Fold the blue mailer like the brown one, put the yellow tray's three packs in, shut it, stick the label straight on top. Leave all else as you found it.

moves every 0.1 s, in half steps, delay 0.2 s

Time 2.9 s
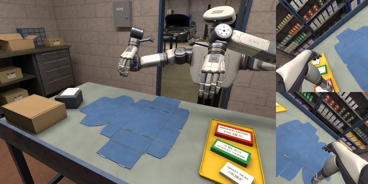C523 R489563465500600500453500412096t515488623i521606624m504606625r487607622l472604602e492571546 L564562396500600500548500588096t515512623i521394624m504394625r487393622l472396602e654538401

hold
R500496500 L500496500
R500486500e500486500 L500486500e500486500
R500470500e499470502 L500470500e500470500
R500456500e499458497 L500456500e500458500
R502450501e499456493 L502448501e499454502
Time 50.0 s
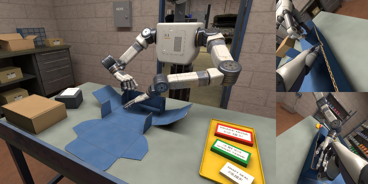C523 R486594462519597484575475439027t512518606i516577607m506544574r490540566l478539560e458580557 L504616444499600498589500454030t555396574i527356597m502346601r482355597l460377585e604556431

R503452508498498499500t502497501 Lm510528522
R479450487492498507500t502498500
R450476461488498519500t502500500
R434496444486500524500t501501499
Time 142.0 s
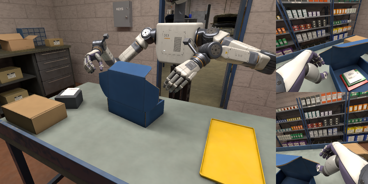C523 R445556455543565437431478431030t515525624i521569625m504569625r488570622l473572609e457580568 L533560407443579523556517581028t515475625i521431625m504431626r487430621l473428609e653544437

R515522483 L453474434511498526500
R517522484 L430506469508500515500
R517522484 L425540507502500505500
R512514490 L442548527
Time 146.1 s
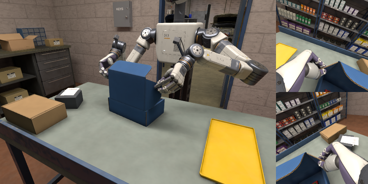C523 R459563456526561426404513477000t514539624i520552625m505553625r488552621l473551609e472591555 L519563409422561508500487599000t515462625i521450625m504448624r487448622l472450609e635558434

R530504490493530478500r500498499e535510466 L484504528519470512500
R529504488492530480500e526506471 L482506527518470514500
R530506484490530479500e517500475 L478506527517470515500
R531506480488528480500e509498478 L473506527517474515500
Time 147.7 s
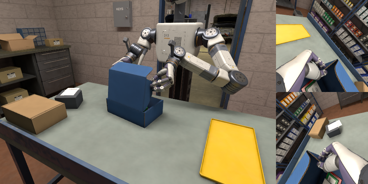C523 R470565454497541409408534518007t516534625i521555626m505558626r487554622l473550609e483597550 L514566420412540477462466586006t516467626i521447626m504443626r487446623l472450609e620572440

R523548512495512511500 L508548524494506512500e539552556
R520550510495512511500t501513496 L508550520495506511500e537550559
R512550511497514510500t502512496m500493497 L509550513495508511500r501503499e539546560
R508546511497512510500 L509548509495508509500m500505498e538538557
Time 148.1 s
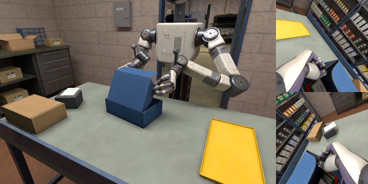C523 R475573459482535408408526528004t513537624i521556626m504556626r488553621l473550609e490602560 L518573425408529475466469589006t514467626i521447626m504443626r487447622l472450609e630583451

R504530504497506505500i499491496 L506534505t505482495i499505498
R503516499
L497508501502502501500
Rt503510497i500492497
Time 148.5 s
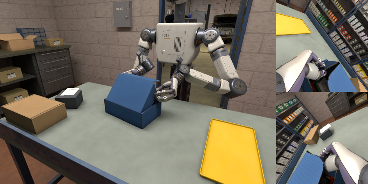C523 R476580462473531409409522535001t513539624i521555626m504555626r488552621l473550609e493604564 L520580426406524477470471591006t513467626i521448626m504443626r487446622l472450609e635588459

Lt506481494i500503498
hold
Lt503490498i500501500m500503499r500502499
Lt499500500i499500500m500501500r499500500
Lt500502500i499498501m500498500r500498500l500498500
Lt500504500i499496501m500495500r500495500l500495500
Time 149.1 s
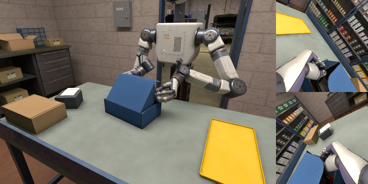C523 R476581462473531409409522535001t514538624i522554625m504554625r488552621l473550609e493604564 L520580426406523476470471591008t513468626i521447626m504443626r487447622l472450609e635589459

Lt501508499i500486500m500491500r501492499l500485500
Rt503510497 Lt501518498i500477498m500482499r501482500l499478501
L498500499t501524498i500466495m500478499r500471500l500468500
Lt501518499i501474496m500482500l501470498
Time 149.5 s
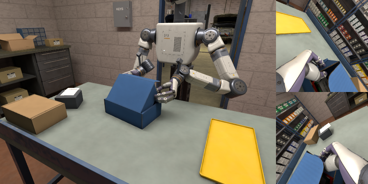C523 R476581462473531409409522534001t514538624i522554625m504554625r488552621l473550609e493604564 L520581426406524477471470591021t514473625i520439627m504437626r488441622l473441609e635588459

R501502498 Lt501509500i501488499m500487500l500474495
Li501500501m500494500r500495499l500494499
Li500503502l499501501
Rt503511497i499495498m500494497r500499500 Ll499506502
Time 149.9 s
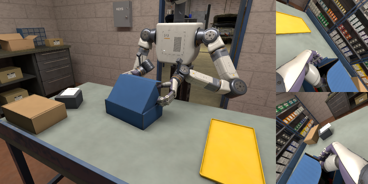C523 R476581461473531409408522534001t514538624i521552625m504555625r488552621l473550609e493604564 L520581426406524478471470591066t515494624i521411624m504414626r487413622l474405607e635588459

L502498501498504495500l499503501
L504496504496510489500
L513490509496516482500
L525482517495522475500
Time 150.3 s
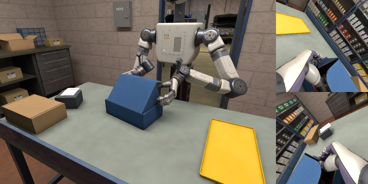C523 R476581461474531409408522534001t515538624i521552625m504555625r488552621l473550609e493604564 L520581427406526479472471592065t515494625i521413625m504413625r487413621l473411609e636588459

L539478511495524470500
L553480489495526470500
L546474472495526470500
L525458468492528471500e529414452
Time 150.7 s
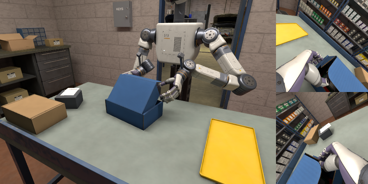C523 R476581461474531409408522534001t515538624i521552625m504555625r488551621l473550609e493604564 L526578429409542492481478596065t515494625i521413625m504413625r487413621l472410609e642580453

L503444472490528470500e499424448
L493440474490526470500e484436452
L492442476490526470500
L492442476490526470500
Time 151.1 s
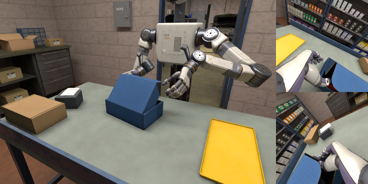C523 R476581461474531409408521534001t515538624i521552625m504555625r488551621l473550609e493604564 L531570424420559505496486599065t515494625i521413625m504413625r487413621l472410609e649564443

L483446485490526470500
L470450498490528470500
L455466513490528470500
L450484524489528472500
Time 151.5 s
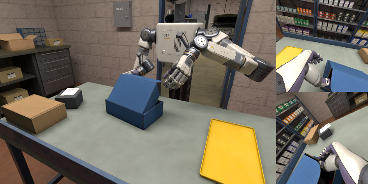C523 R476581461473531409408521534001t515538624i521552625m504555625r488551621l473550609e493604564 L528558421438577515515493599065t515494625i521413625m504413625r487413621l472410609e639552433

L448498532489526472500
L449504535490526470500
L448506536490526470500
Ri500496499m501493497 L448508536489526472500e419470488
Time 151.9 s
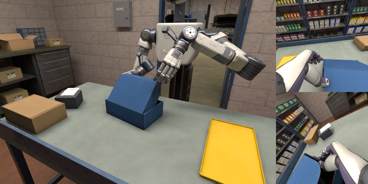C523 R476581461473531409408521534001t515538624i521552625m504555625r488551621l473550609e493604564 L519556427458589519532495595065t515494625i521413625m504413625r487413621l472410609e622548428

L448508536489526472500e419470492
L449506535490526470500
R498500499500500500500 L448508536490526470500
L448508536489526472500
